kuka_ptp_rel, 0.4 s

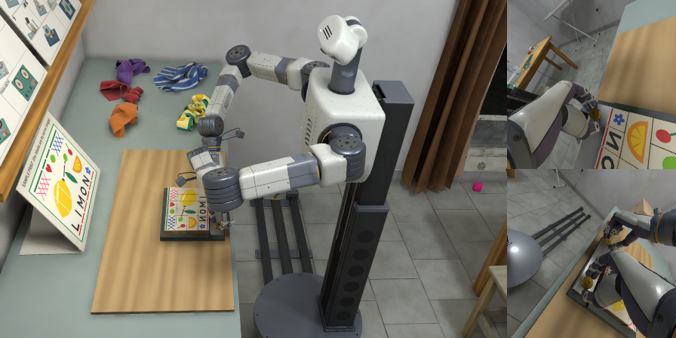R joints 77 48 -106 114 94 -40 -40, 394 -87 862, 0 -1 -100, -11 99 -1, 27, tips 14 25 124, 24 67 125, 7 68 126, -10 42 57, -22 41 52. L joints 82 14 -110 94 101 -100 -146, 395 84 861, 0 1 -100, 69 -73 0, 26, tips 14 -26 124, 24 -67 125, 6 -66 125, -10 -43 56, -22 -42 50. Torso joints 728. Base. Camera 471 1316 2029, -11 -79 -61, -99 8 7

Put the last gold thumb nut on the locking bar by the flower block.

R: PTP_REL {A1 0.25, A2 -11.31, A3 2.86, A4 -13.36, A5 16.15, A6 -25.62, A7 -42.86}
R: GRIP(26.6)
R: SET_thumb({thumb_x -0.1, thumb_y 1.1, thumb_z 0.0})
R: SET_middle({middle_x -1.0, middle_y 0.2, middle_z 0.1})
R: SET_ring({ring_x 0.1, ring_y -1.9, ring_z 5.1})
R: SET_little({little_x 0.1, little_y -0.7, little_z 4.4})
L: PTP_REL {A1 -2.41, A2 9.36, A3 4.31, A4 -1.47, A5 10.96, A6 12.56, A7 26.36}
L: GRIP(25.7)
